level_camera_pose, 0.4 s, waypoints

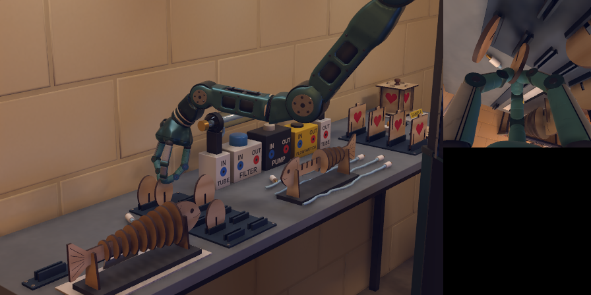R -146 609 1754, -22 94 -26, 75 0 -66, 0, tips 0 -13 152, 5 3 149, -5 3 150. Base. Camera 711, 0 29 96, 100 0 0
R464652689478594474575500434000t500500500i500500500m500500500 B500500500

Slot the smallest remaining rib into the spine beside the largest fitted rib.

R466637689478594474575500434038t500534475i468482469m533481466
